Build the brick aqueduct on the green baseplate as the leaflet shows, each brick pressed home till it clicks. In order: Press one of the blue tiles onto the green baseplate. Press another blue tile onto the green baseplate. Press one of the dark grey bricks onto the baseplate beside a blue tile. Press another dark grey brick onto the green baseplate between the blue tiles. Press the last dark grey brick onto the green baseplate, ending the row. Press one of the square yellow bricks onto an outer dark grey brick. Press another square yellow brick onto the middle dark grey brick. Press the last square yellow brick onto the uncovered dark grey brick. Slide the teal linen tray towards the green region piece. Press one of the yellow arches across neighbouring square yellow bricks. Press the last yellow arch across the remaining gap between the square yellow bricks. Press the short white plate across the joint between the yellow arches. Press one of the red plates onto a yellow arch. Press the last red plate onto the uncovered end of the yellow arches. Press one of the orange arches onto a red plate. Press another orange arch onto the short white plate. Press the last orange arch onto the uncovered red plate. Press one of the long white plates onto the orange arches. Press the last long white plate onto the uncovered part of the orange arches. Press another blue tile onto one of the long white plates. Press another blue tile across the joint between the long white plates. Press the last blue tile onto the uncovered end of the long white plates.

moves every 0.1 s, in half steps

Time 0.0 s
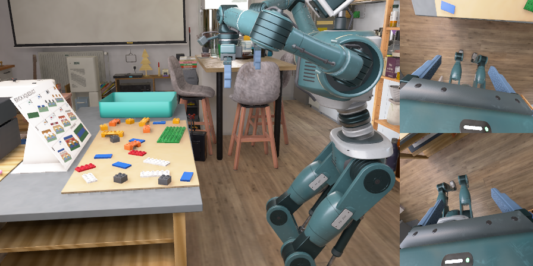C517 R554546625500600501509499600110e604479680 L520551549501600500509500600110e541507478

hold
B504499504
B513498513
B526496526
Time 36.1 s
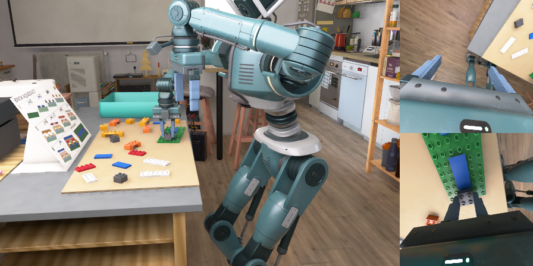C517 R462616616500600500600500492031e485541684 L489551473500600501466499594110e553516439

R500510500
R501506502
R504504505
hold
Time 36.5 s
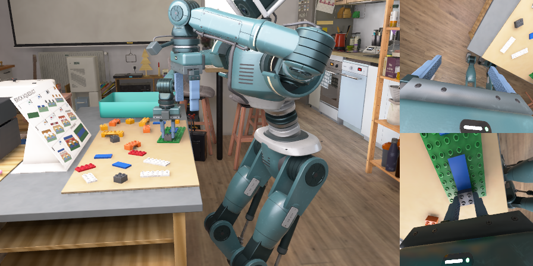C517 R462617617500600500600500492031e485541685 L489551473500600501466499594110e553516439

R504506502500500500500
R500506500
R498510501
R498520501
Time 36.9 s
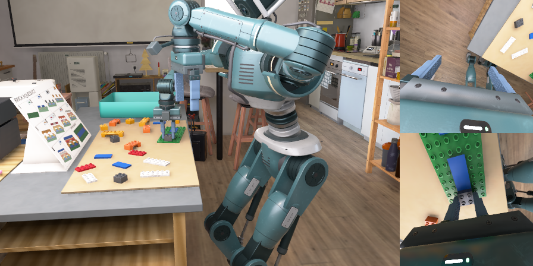C517 R462618617500600500600500492031e485541685 L489551473500600501466499594110e553516439

R500528500
R500526500
R500524500
R500516500
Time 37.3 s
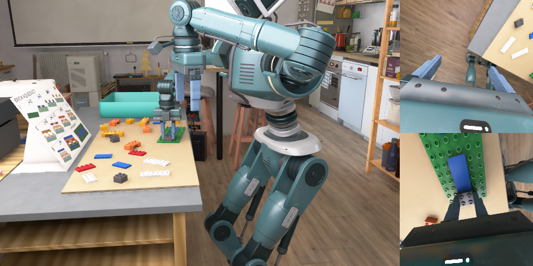C517 R462618617500600500600500492031e485542684 L489551473500600501466499594110e553516439

R501506502
R500504500
hold
hold
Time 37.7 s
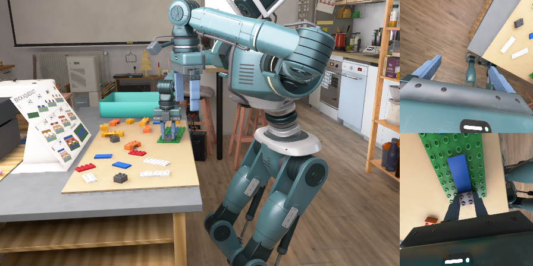C517 R462618617500600500600500492031e485542684 L489551473500600501466499594110e553516439

hold
R500504500500500500510
hold
hold
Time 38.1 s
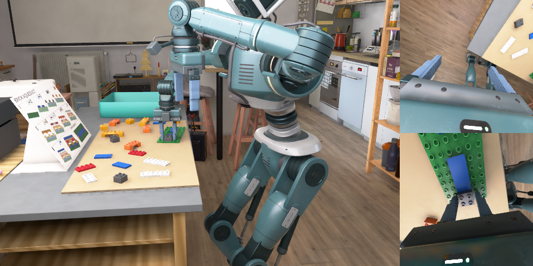C517 R462619617500600500600500492041e485542684 L489551473500600501466499594110e553516439

hold
R500496500500500500504
R500480500
R496464495500498500500
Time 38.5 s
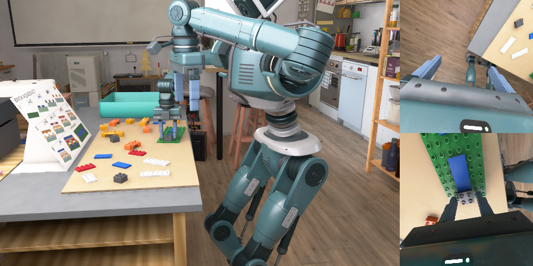C517 R462616617500600500600500492045e485541685 L489551473500600500466500594110e553516439

R487460462500486500500e469496478
R478468424499474498500e435506449
R471476402500468500500
R469480396500464500500
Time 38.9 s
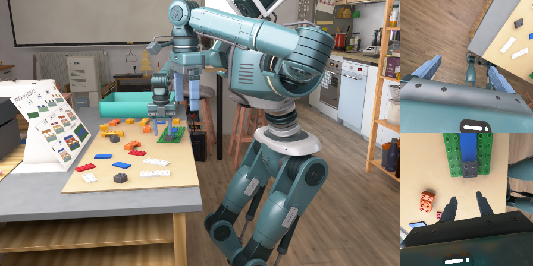C517 R457609601500600500599500511045e474542676 L489551473500600500466500594110e553516439

R468484394500464500500
R468488394500464500500
R469492391499464498500
R469494391497464500500
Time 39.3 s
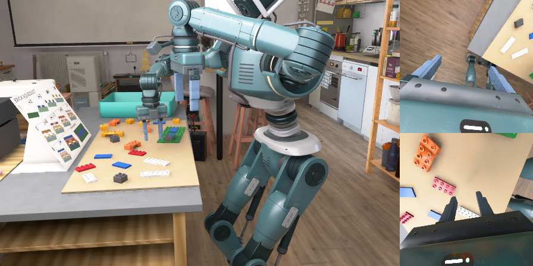C517 R449607576501600500592499540045e457546650 L489551473500600500466500594110e553516439

R467496392498464501500e460500400
R467498392498464501500e468498397
R468502394498466501500
R469504391498464501500
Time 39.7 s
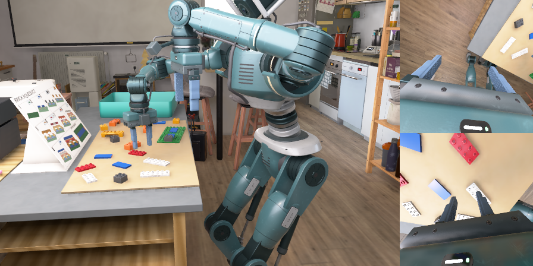C517 R442607556500600500581500559045e453546633 L489551473500600500466500594110e553516439

R467506392498464501500
R468508394498464501500
R468514394498464501500
R468518397498466501500
